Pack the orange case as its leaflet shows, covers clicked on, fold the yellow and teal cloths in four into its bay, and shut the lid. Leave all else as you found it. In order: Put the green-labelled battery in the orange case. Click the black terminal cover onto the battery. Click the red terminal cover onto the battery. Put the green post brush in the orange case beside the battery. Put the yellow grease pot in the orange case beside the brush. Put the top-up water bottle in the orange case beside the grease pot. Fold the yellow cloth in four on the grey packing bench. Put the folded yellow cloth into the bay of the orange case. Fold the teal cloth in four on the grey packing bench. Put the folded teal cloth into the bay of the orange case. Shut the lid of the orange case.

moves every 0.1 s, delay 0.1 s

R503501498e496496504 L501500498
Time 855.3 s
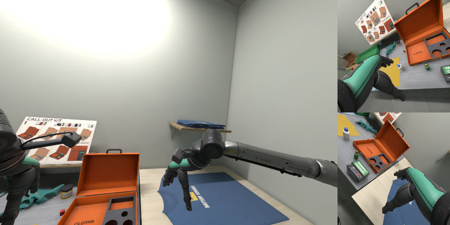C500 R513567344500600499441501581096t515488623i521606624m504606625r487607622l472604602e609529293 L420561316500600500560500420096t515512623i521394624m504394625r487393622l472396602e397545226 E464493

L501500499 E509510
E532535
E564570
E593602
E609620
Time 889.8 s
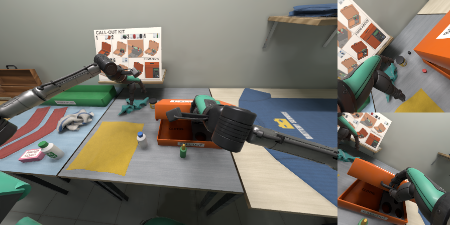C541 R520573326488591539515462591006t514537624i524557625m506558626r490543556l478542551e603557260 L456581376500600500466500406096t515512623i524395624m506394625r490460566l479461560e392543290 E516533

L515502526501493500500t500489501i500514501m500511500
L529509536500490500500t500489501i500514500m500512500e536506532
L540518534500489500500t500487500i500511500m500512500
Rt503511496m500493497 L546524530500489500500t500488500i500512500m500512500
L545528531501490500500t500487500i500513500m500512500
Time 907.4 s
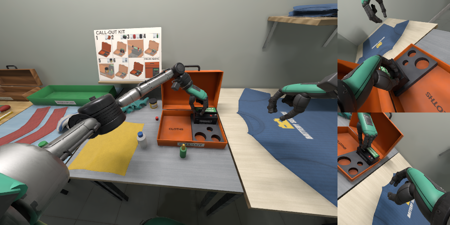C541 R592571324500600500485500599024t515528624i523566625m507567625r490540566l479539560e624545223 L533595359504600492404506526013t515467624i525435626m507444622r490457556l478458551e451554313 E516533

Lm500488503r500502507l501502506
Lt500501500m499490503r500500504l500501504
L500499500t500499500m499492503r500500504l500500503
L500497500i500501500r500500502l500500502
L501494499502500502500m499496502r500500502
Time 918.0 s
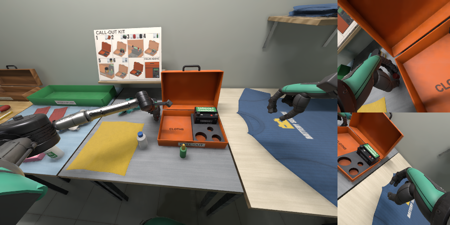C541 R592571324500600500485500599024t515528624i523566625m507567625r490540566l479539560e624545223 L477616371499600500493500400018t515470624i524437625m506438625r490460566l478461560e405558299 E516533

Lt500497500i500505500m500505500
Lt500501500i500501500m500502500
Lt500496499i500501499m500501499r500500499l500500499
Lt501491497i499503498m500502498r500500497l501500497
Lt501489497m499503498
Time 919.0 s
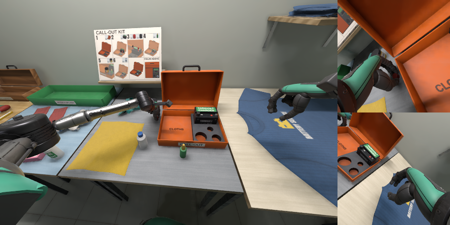C541 R592571324500600500485500599024t515528624i523566625m507567625r490540566l479539560e624545223 L477616371499600500493500400011t515467624i524442625m506442625r490460561l479461555e405558299 E516533

Lr500500497l500500498
L500496500
L500477499r500499498l500499498
L501458498500501500500
L506455491500507500500e494483501
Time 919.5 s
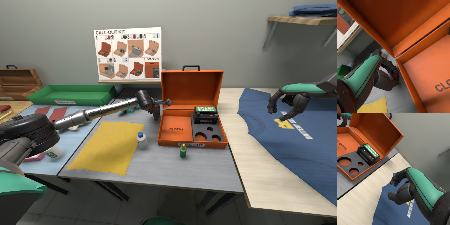C541 R592571324500600500485500599024t515528624i523566625m507567625r490540566l479539560e624545223 L477615371499600500493500400011t515468624i523442625m506442624r491460558l479460553e405557299 E516533

L513466483499514500500m500503499r499499499l500499499e494485500
L521479474499522500500
L527488470499527500500
L532492471499530501500r500499499
L536493475499530501500
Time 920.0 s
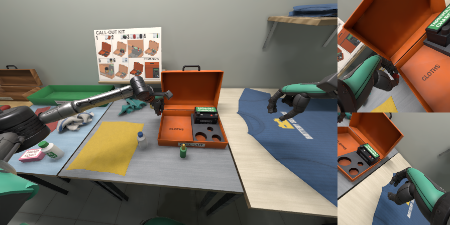C541 R592571324500600500485500599024t515528624i523566625m507567625r490540566l479539560e624545223 L485597362499600500466499406011t515468624i523442625m506442625r490459557l478459551e402551298 E516533

L541492482499530500500
L544493486498530500500
L545492490498530500500
L546492490499530500500e532499518
L546492491499530500500
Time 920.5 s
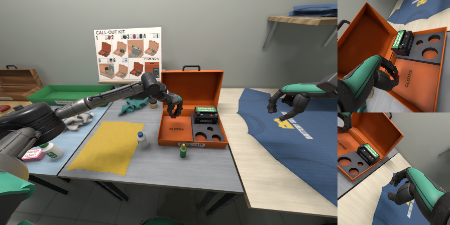C541 R592571324500600500485500599024t515528624i523566625m507567625r490540566l479539560e624545223 L506594353497600498423496436011t515468624i523442625m506442625r490458556l478459551e411553304 E516533

L546492491499530500500
L546492491499530500500
L546492493500530500500
L547493498500528500500
L547493505499525500500
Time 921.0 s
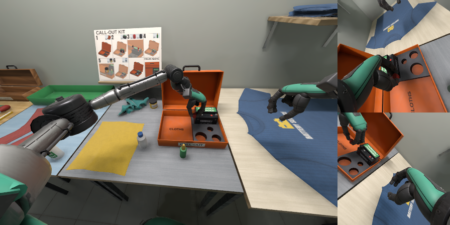C541 R592571324500600500485500599024t515528624i523566625m507567625r490540566l479539560e624545223 L527590349495600498402495478011t515468624i523442625m506442625r490458556l478459551e433552312 E516533

L545493511499521500500
L542494516500518500500
L536499516501514499500
L526510512501510499500
L514515507500506500500
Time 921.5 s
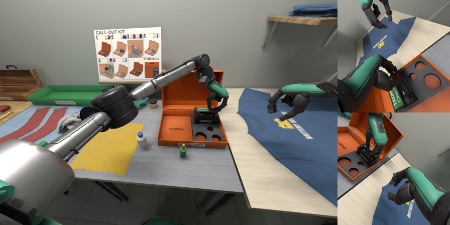C541 R592571324500600500485500599024t515528624i523566625m507567625r490540566l479539560e624545223 L551587354495600498402495520011t515468624i523442625m506442625r490458556l478459551e465547312 E516533

L505511504
hold
hold
hold
hold
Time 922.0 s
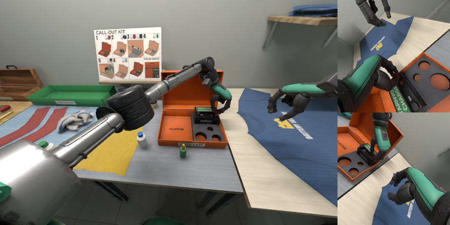C541 R592571324500600500485500599024t515528624i523566625m507567625r490540566l479539560e624545223 L555591356494600498403495525011t515468624i523442625m506442625r490458556l478459551e474546309 E516533

hold
hold
L499500500
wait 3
L501503500
L502507500
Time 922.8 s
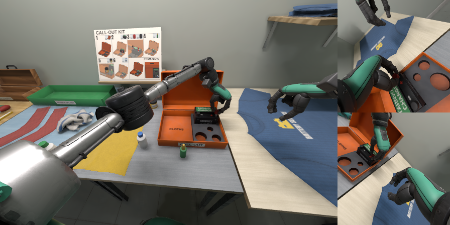C541 R592571324500600500485500599024t515528624i523566625m507567625r490540566l479539560e624545223 L555591356494600499403495525011t515468624i523442625m506442625r490458556l478459551e474546309 E516533

L502509500
L501508500
L500505500
hold
hold
